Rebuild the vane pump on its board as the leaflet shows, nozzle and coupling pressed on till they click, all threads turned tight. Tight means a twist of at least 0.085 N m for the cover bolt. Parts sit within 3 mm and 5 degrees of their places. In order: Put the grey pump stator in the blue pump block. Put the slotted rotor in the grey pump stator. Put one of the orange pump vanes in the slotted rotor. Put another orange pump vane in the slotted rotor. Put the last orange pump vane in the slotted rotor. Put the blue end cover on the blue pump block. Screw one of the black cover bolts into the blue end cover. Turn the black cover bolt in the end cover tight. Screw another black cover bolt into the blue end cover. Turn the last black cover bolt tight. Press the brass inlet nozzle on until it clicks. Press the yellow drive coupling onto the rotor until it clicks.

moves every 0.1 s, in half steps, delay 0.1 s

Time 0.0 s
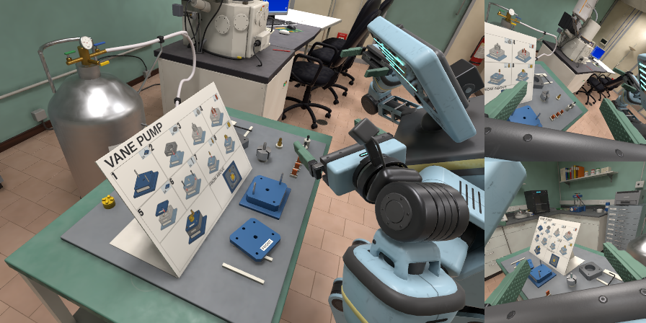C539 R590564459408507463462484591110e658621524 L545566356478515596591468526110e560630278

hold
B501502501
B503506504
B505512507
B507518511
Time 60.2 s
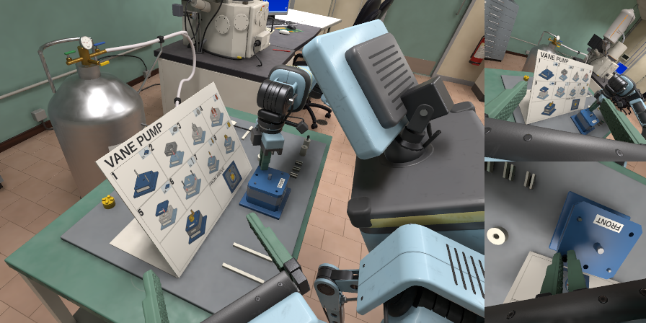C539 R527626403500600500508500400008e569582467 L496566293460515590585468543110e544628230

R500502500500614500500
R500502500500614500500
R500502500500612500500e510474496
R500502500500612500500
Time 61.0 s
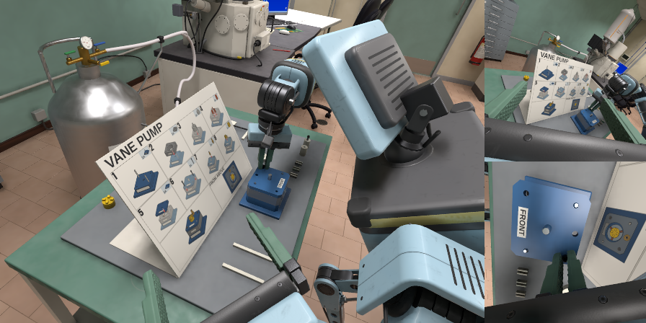C539 R527626403499600500400499507008e573571465 L495566293460515590585468543110e544628230

R500502500500612500500e511470488
R500502500500612500500
R500502500500614500500
R500502500500614500500e512468484
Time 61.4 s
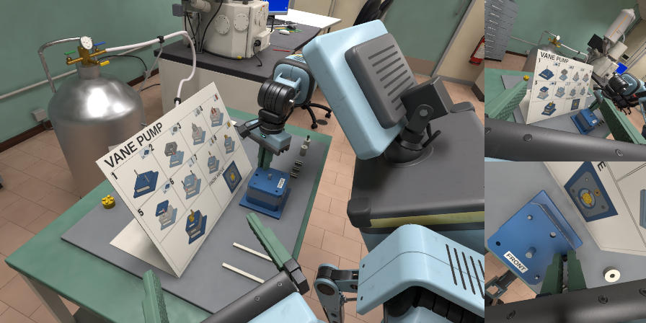C539 R527626403499600500440499580008e575564463 L495566293460515590585468543110e544628230

R500502500500614500500
R500502500500614500500
R500502500500612500500e513466478
R500502500500612500500
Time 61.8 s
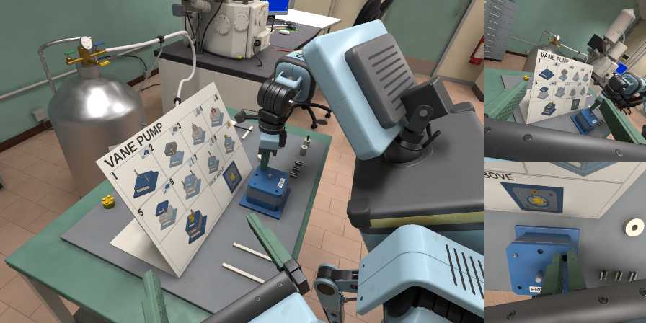C539 R527626403499600500522500598008e578558459 L495566293460515590585468543110e544628230

R500502500500614500500
R500502500500614500500
R501502502500614500500e507486486
R501502502500614500500e500500497
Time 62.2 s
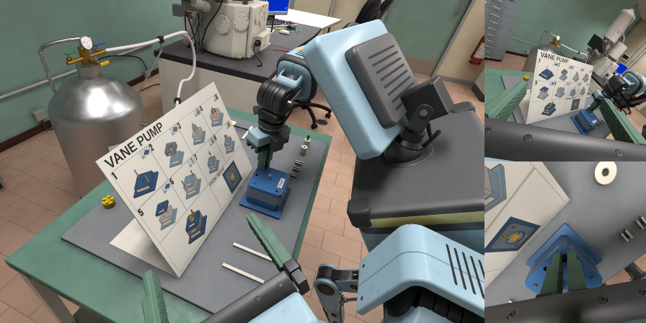C539 R527626403500600501588500547008e581550454 L495566293460515590585468543110e544628230

R501502502500604500500e498502501
R500502500500564500500
R500502500500522500500
R501502502500504500500
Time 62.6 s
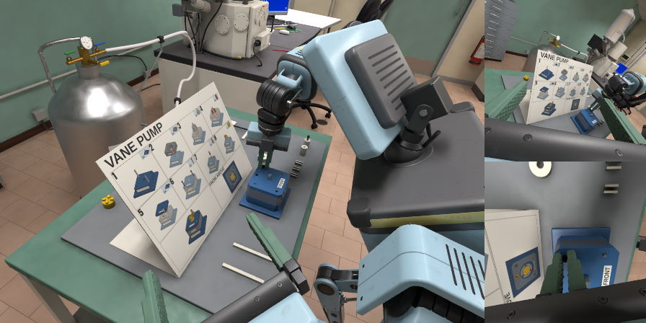C539 R527626403500600500598500479008e581550453 L495566293460515590585468543110e544628230

hold
R500500500
hold
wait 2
R502500499500452500510e476552540
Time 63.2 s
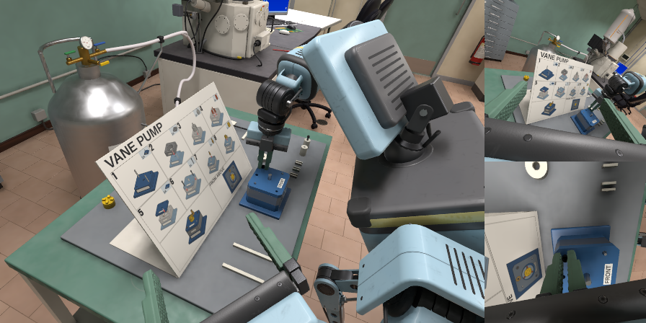C539 R527626403500600500597500477008e581550453 L495566293460515590585468543110e544628230

R500502500500404500507e465582557
R498502504500388500500
R500498500500388500500
R500498497500388500500
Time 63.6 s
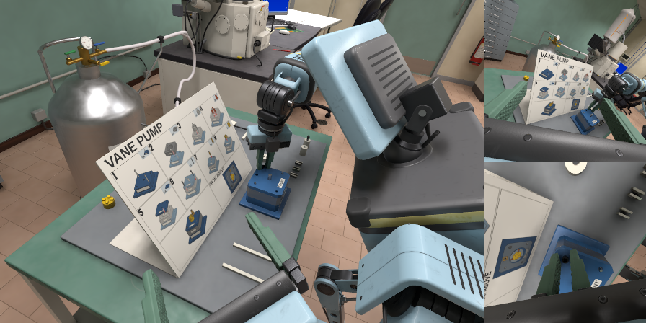C539 R527626404500600501595500533015e576561461 L495566294460516590585468543110e544628230

R500500500500390500500
R498500501499388498500e489528512
R500500500499388498500
R500500500500388500500
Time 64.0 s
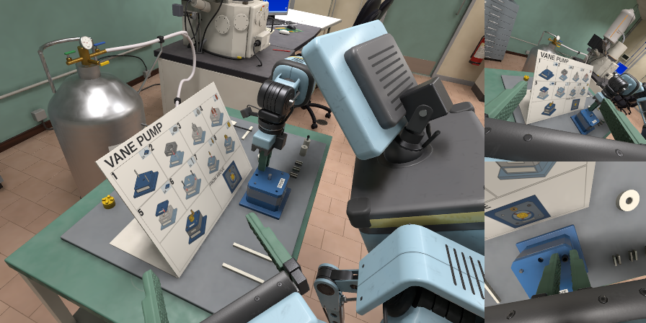C539 R527626404500600500538500592015e573568464 L495566293460515590585468543110e544628230

R500502500500388500500e492524507
R500500500500388500500
R500500500500388500500
R500500500498388501500
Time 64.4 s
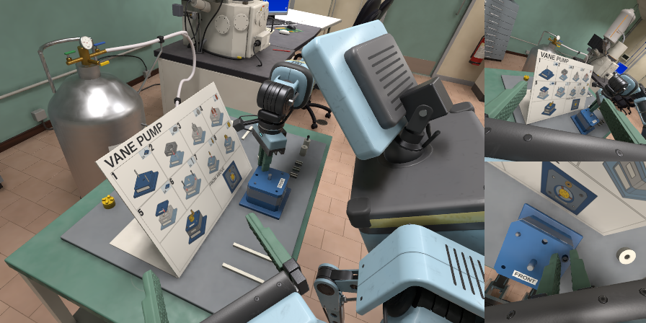C539 R527626403500600500456500590015e571574466 L495567293460516590585468543110e544628230

R500500500500388500500e494520505
R500500500500388500500
R500500500500388500500
R500500500500388500500
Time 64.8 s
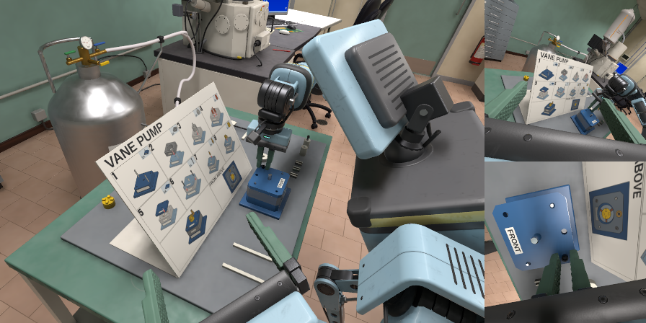C539 R527626403500600500403500526015e569579467 L495566293460515590585468543110e544628230

R500500500500388500500e496514501
R500500500500388500500
R500498500500388500500
R500500500500388500500
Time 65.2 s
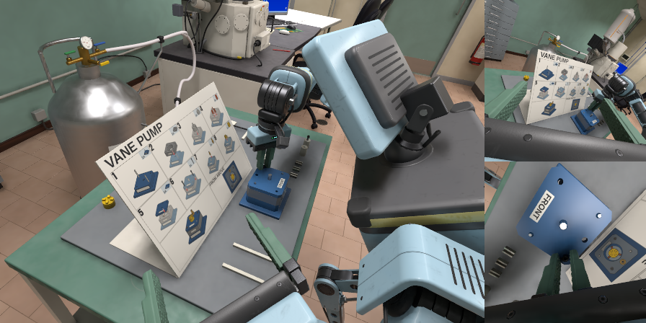C539 R527626404500600500417500445015e568584467 L495566293460516590585468543110e544628230

R500500500500388500500e494518500
R500500500501388502500
R500500500501390502500
R500500500500388500500e495512497
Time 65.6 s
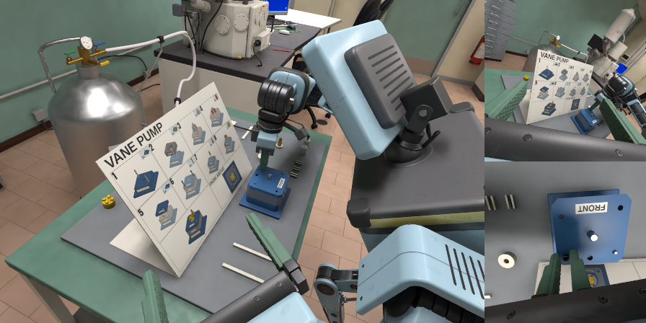C539 R527626404500600500487500401015e566588467 L495566293460516590585468543110e544628230

R500500500500396500500
R499500498500436500500
R500500500500476500500
R500500500
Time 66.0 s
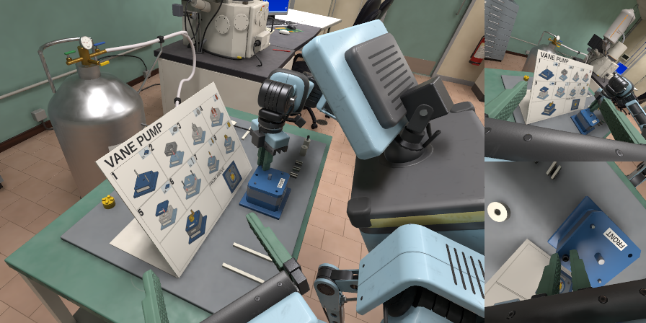C539 R527626403500600500553500415015e566591467 L495566293460515590585468543110e544628230

hold
R500502500500510500485e503490500
R500500500500548500500e510468502
R500500500500590500500e514460504
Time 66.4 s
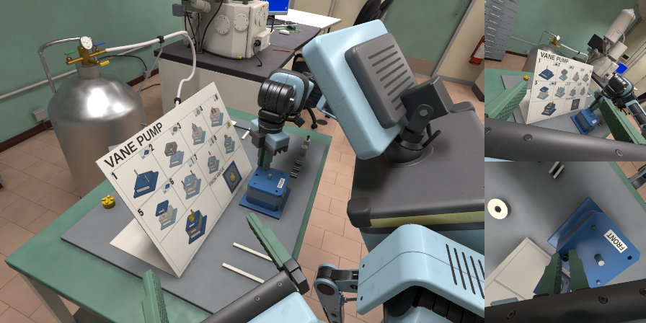C539 R527626403500600500553500415009e566591467 L495566293460515590585468543110e544628230

R500500500500608500500
R500500500500610500500
R500500500500612500500
R500500500499612498500e507478499
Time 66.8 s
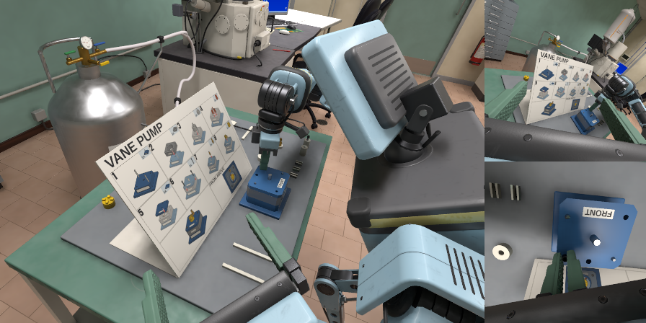C539 R527626403499600500482500402008e568584467 L495566293460516590585468543110e544628230

R500500500499612498500
R500500500500612500500
R500500500500608500500e509476498
R500500500500604500500
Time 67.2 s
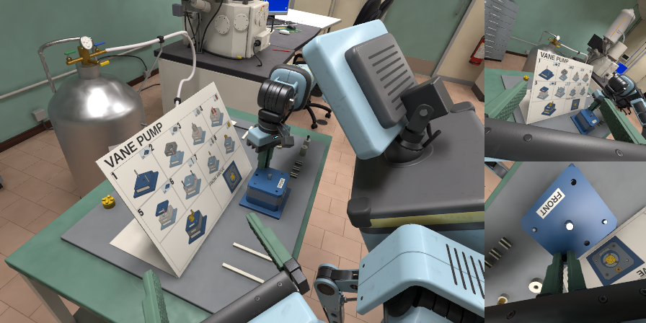C539 R527626403500600500414500449008e569580467 L495566293460515590585468543110e544628230

R500500500500604500500e506488500
R500500500500608500500
R500500500500612500500
R500500500500612500500
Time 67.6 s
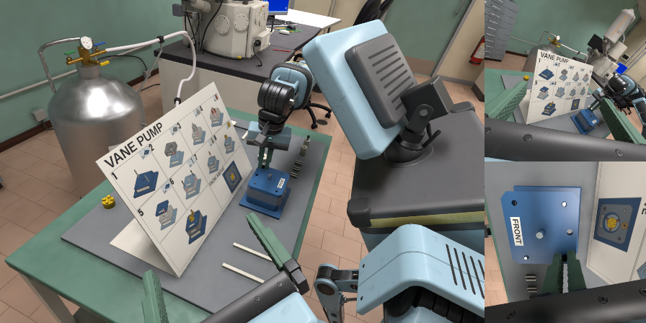C539 R527626403500600500404500526008e571576466 L495566293460516590585468543110e544628230

R500502500499612498500e510472494
R500502500499612498500
R500502500500612500500
R500502500500612500500
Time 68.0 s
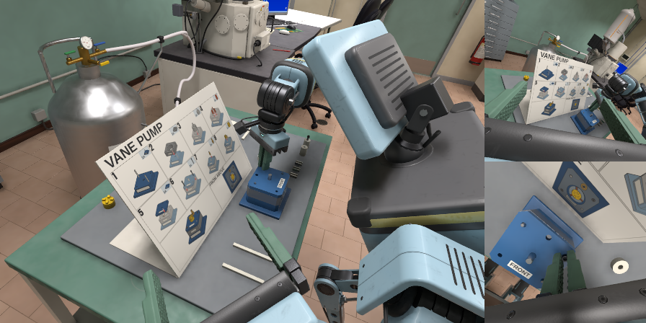C539 R527626403500600500456500590008e573570465 L496566293460515590585468543110e544628230

R500502500500612500500
R500502500500612500500e512468487
R500502500500612500500
R500502500502612499500
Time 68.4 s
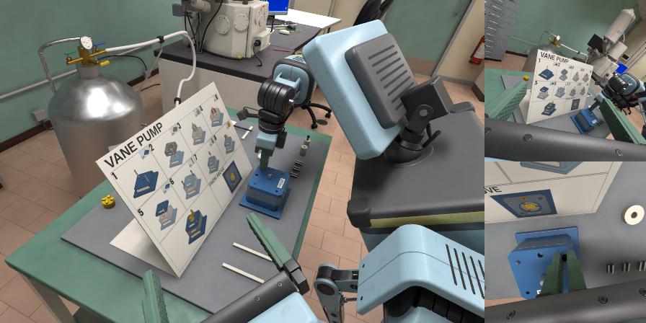C539 R527626403500600500539500592008e575565463 L495566293460516590585468543110e544628230

R500502500499610498500
R500502500500610500500e514466482
R500502500502612499500
R500502500502608499500
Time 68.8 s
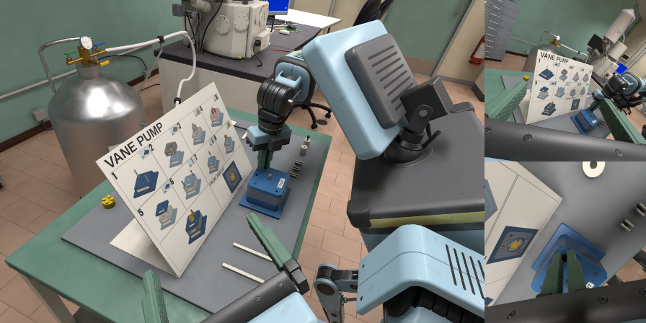C539 R527626403500600500595500532008e578558460 L495566293460515590585468543110e544628230

R500502500500574500500
R500502500500530500500
hold
hold
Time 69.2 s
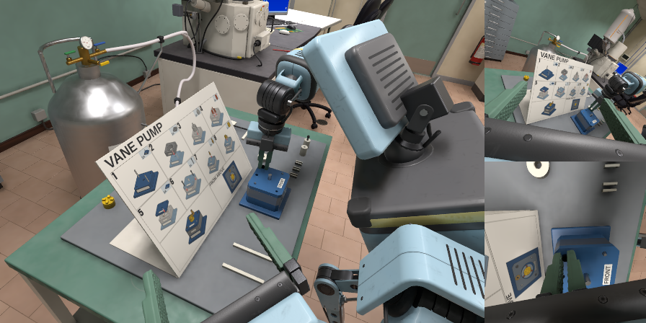C539 R527626403500600500598500478008e580553457 L495566293460515590585468543110e544628230

R500502500500450500510e483540526
R500502500500402500508
R501502502500386500500
R500498500500386500500
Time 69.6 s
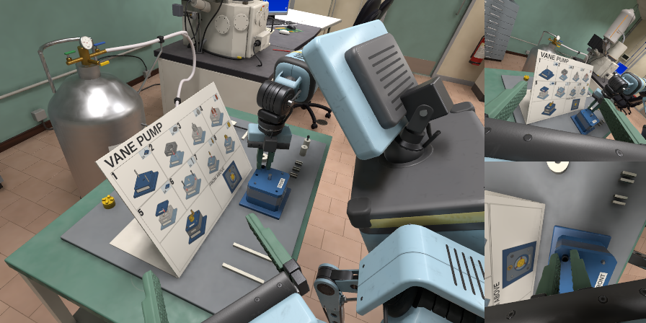C539 R527626403500600500599500513016e577560460 L495567293460516590585468543110e544628230

R500498500500388500500
R500500500500388500500
R500500500500386500500
R500500500500388500500e491524508
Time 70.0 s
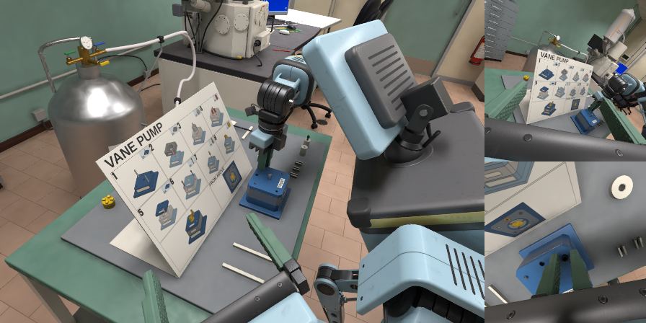C539 R527626403500600500555500583016e574567464 L495566293460516590585468543110e544628230

R498500501500388500500
R500500500500388500500
R500502500500388500500e492524507
R500500500500386500500
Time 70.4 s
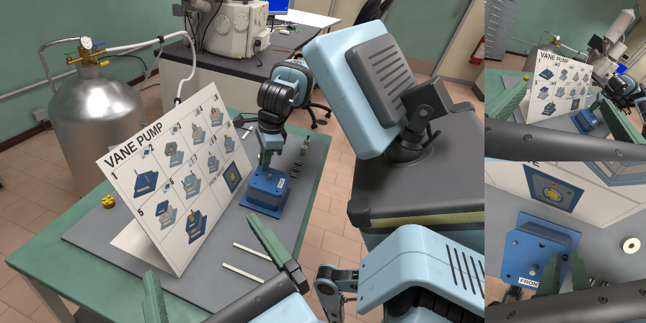C539 R527626403500600500473500596016e572573466 L495566293460515590585468543110e544628230

R500500500500386500500
R500500500500388500500
R500500500500388500500e493518501
R500500500500388500500
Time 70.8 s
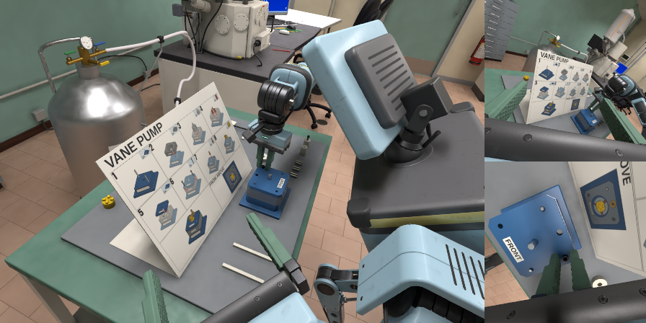C539 R527626404500600500410500543016e570579467 L495566293460515590585468543110e544628230

R500500500500386500500
R500502500500386500500e494520502
R500500500500388500500
R500500500500388500500
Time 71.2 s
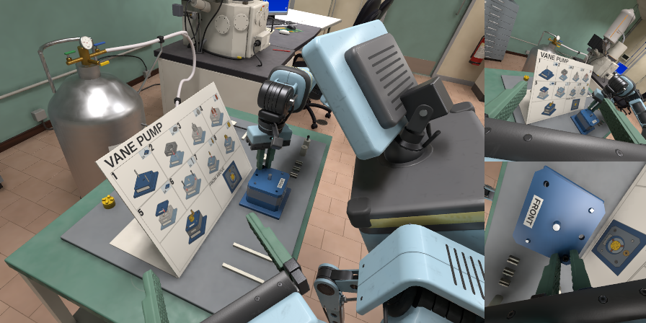C539 R527626404500600500409500460016e568583467 L495566293460515590585468543110e544628230

R500500500500388500500
R500500500500386500500e494518500
R500500500500386500500
R499500498500388500500
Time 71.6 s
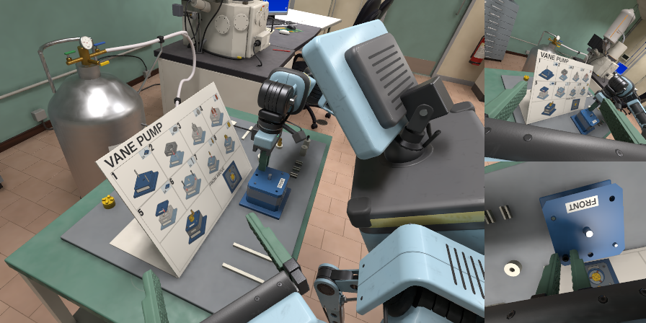C539 R527626404500600500471500404016e567588467 L495566293460515590585468543110e544628230

R499500498500388500500e496512498
R500500500501396502500
R500500500501434502500
R500500500500476500500
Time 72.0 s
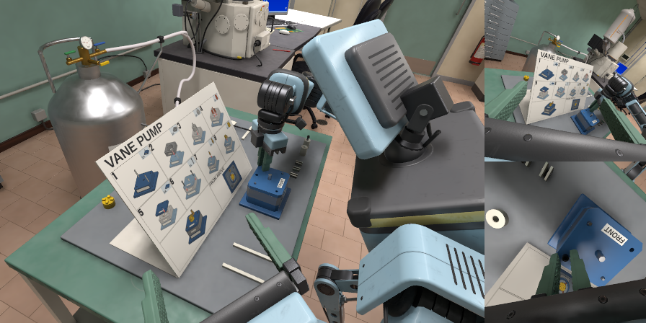C539 R527626403500600500551500414016e566591467 L495566293460516590585468543110e544628230

R500500500
hold
R500500500500508500484e507490502
R500500500500548500500e511466504
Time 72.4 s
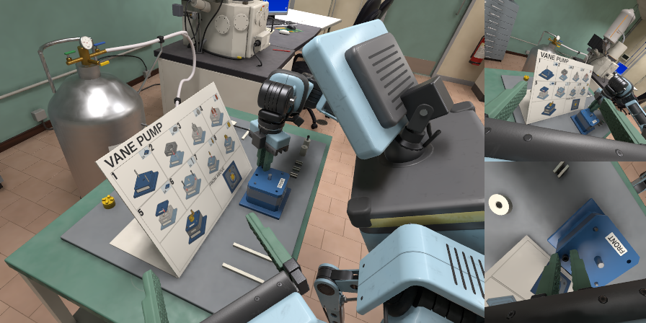C539 R527626403500600500560500420016e565592467 L495566293460516590585468543110e544628230

R500500500500590500500
R500500500500610500500e510472502
R500500500499614498500
R500500500499614498500
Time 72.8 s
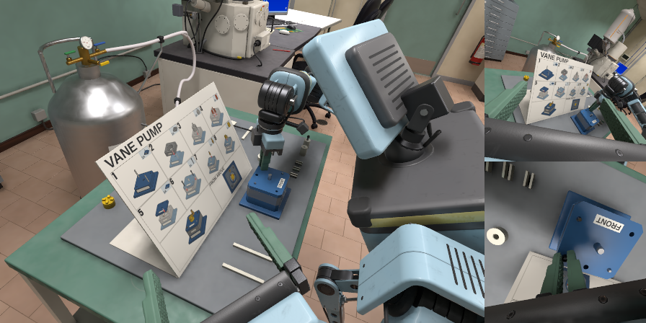C539 R527626403500600500507500400008e567586467 L495566293460516590585468543110e544628230

R500500500500612500500e507478499
R500500500500612500500
R500500500500614500500
R500500500500612500500e509476498
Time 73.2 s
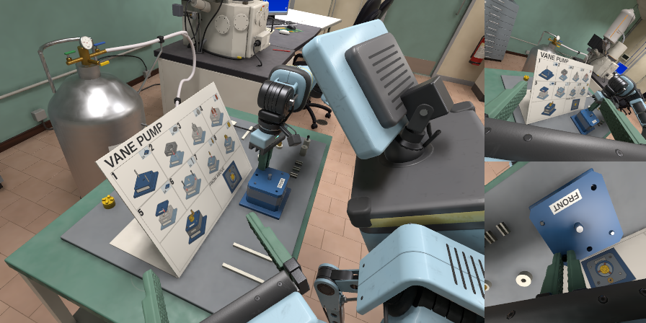C539 R527626403500600500429500429008e569581467 L495566293460515590585468543110e544628230

R500500500500612500500
R500500500500608500500
R500500500500604500500
R500500500499606498500
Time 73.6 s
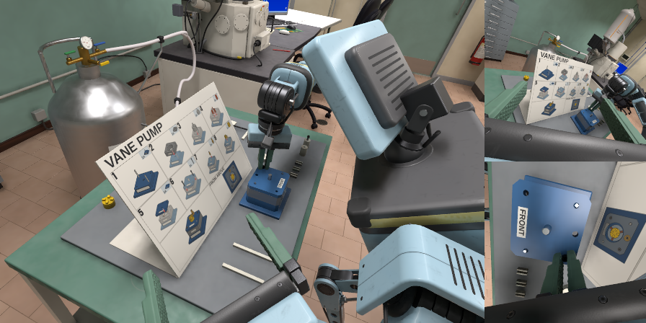C539 R527626403500600500400500505008e571577466 L495566293460515590585468543110e544628230

R500500500499608498500
R500500500500588500500
R500500500500558500500
R500500500500542500500
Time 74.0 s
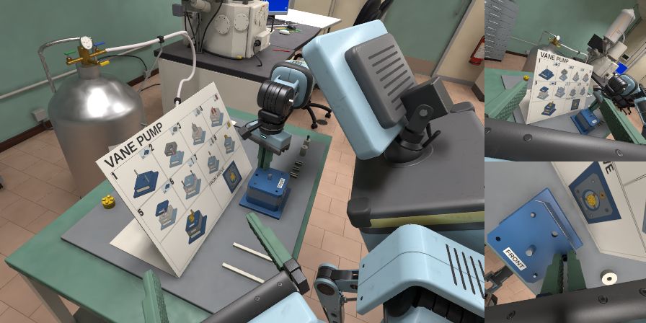C539 R527626403500600500431500572008e572573466 L495566293460515590585468543110e544628230

R500502500500536500500
R500502500500536500500
R500502500500538500500
R500502500500562500500
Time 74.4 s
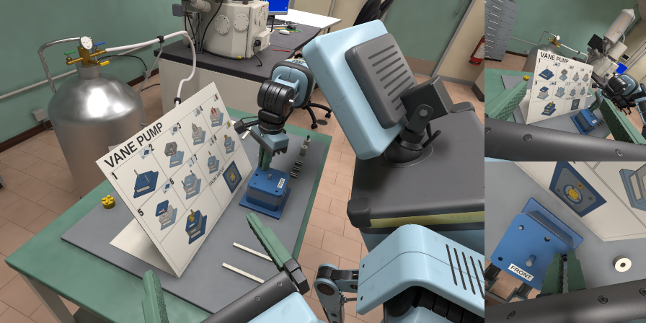C539 R527626403500600500455500589008e572571465 L495566293460515590585468543110e544628230

R500502500500592500500e511472491
R500502500500608500500
R500502500502612499500
R500502500500614497500
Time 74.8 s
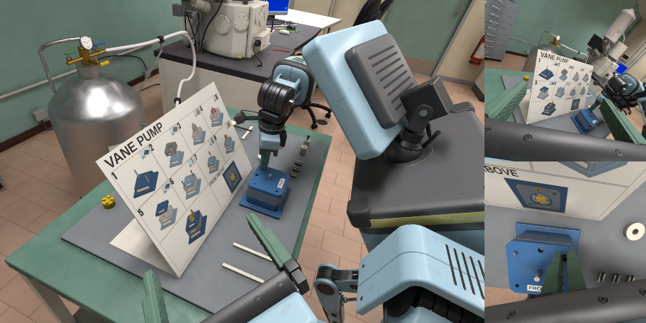C539 R527626403499600500516500599008e574566464 L496566293460515590585468543110e544628230

R500502500500614500500e512466484
R500502500500612500500
R500502500500612500500
R500502500500614500500
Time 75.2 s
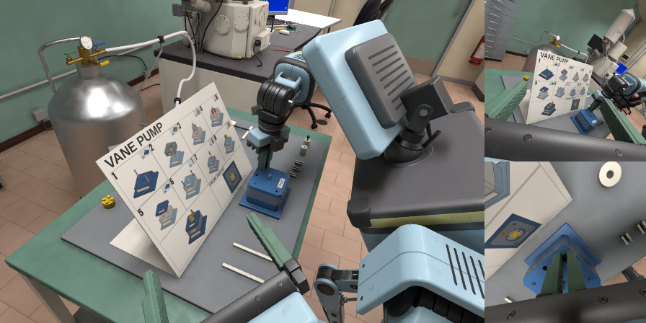C539 R527626403500600500585500552008e577560461 L496566293460515590585468543110e544628230

R500502500500610500500e514466477
R500502500500574500500
hold
R500502500500504500500
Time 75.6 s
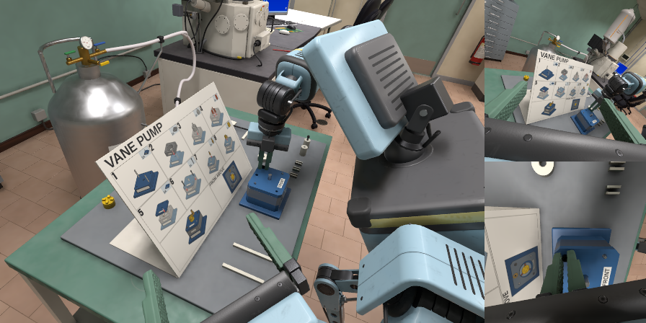C539 R527626403499600500598501481008e580553457 L496566293460515590585468543110e544628230

hold
R500500500500500500500
hold
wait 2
R500500500500490500510
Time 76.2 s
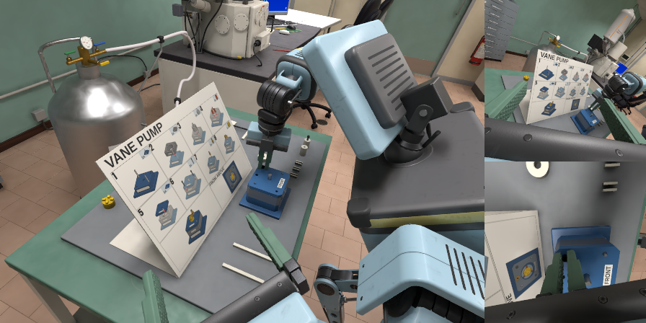C539 R527626403499600500598501478008e580553456 L495566293460515590585468543110e544628230

R500502500500452500508e480544528
R500502500500410500500
R500502503500390500500
R500498500500388500500
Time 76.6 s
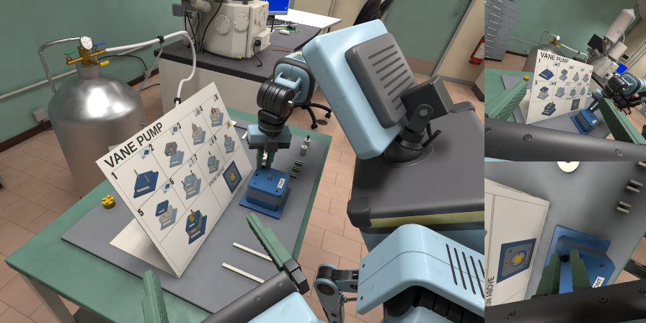C539 R527627403500600500597500524016e577560461 L495566293460516590585468543110e544628230

R500498500500388500500
R500500500500388500500
R500502500500388500500
R500500500500388500500e491522505
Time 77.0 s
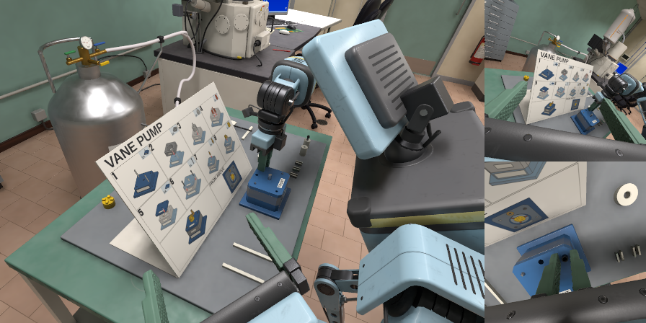C539 R527626403500600500546500589016e574568464 L495566293460516590585468543110e544628230

R500500500500388500500
R500498500500386500500
R498500501500388500500
R500500500498388501500e494520505
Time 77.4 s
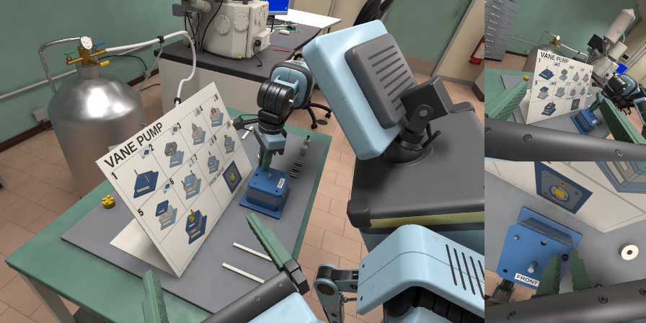C539 R527626404500600500462500593016e571574466 L495566293460515590585468543110e544628230

R500500500498388501500
R500500500500386500500
R500502500500388500500
R500500500500388500500e492520499
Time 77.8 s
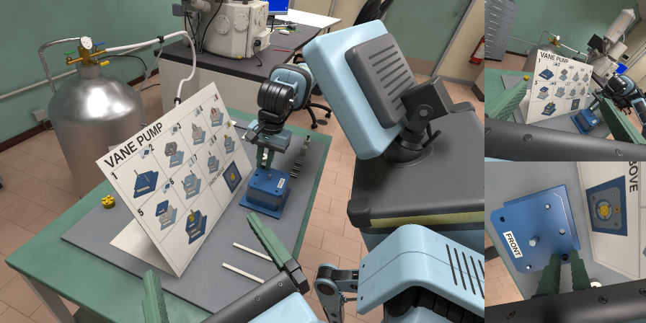C539 R527626404500600500405500533016e570579467 L495566293460515590585468543110e544628230

R500500500501388502500
R499500498501388502500
R500500500500386500500e493516498
R500500500500386500500
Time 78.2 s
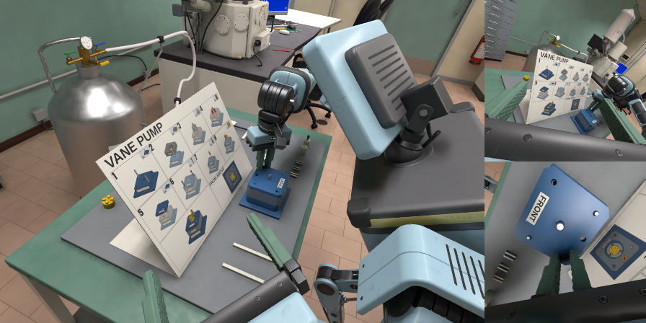C539 R527626403500600500413500451016e568584467 L495566293460515590585468543110e544628230

R500500500500388500500
R500500500500388500500
R500498500500388500500e495512497
R500500500500388500500
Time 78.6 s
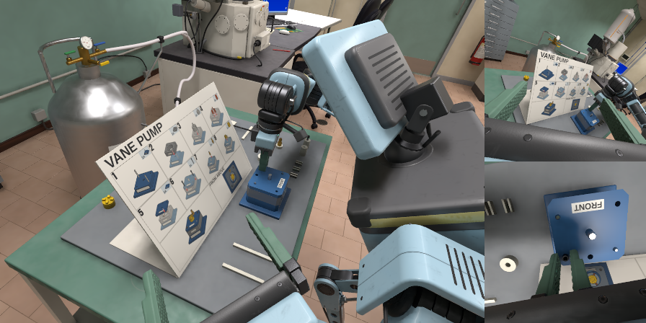C539 R527626404500600500480500402016e567589467 L495566293460516590585468543110e544628230

R500500500500386500500
R500500500501394502500
R500500500501436502500
R502500499500478500500
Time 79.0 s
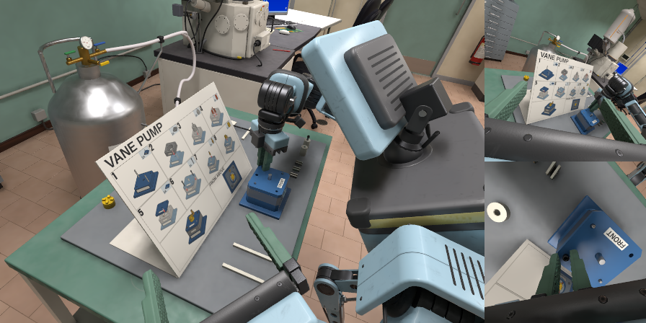C539 R527626404500600500555500417016e565592467 L495566293460516590585468543110e544628229

hold
R500500500500500500500
hold
R500500500500508500484e506482500
R500500500500548500500e513458502
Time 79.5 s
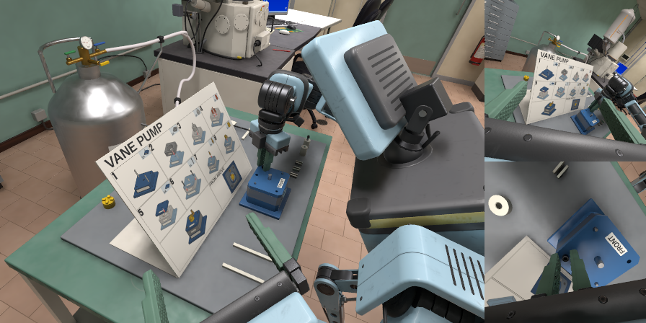C539 R527626403500600500558500419016e565593467 L495566293460515590585468543110e544628230

R500500500500590500500
R500502500499608498500
R500502500499612498500e508480503
R500502500500614500500
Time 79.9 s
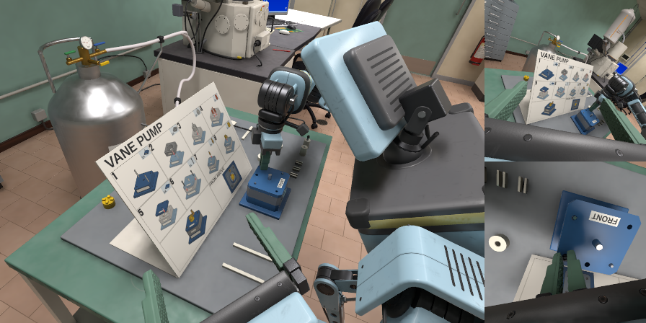C539 R527626403500600500497500400008e567586467 L495566293460515590585468543110e544628229

R500502500500614500500
R500504500499612498500e507480499
R500504500499612498500
R500504500500612500500
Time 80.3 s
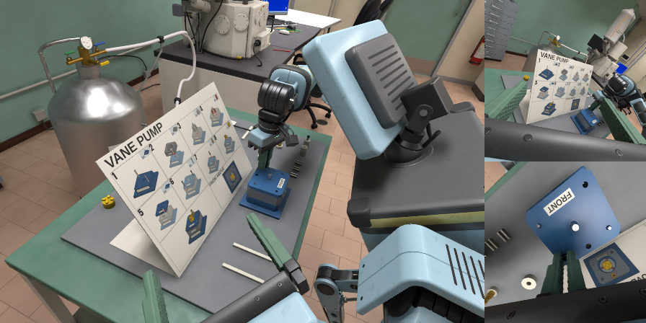C539 R527626403500600500422500437007e569581467 L495566293460516590585468543110e544628230

R500504500500612500500
R500504500500610500500
R500504500499606498500
R500504500499606498500
